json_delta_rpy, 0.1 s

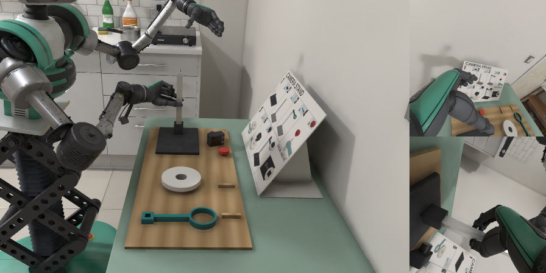R 477 85 141, 96 1 -27, 0 100 1, 15, tips 15 31 124, 24 60 126, 7 61 125, -10 43 56, -22 42 51. L 562 193 392, -2 -89 -46, -100 0 5, 96, tips 15 12 123, 21 -106 124, 4 -106 125, -13 -107 122, -28 -104 102. Base. Camera 508 -1166 622, 5 90 -44, 100 -3 5

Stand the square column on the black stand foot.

{"right": {"grip": 0.00}}
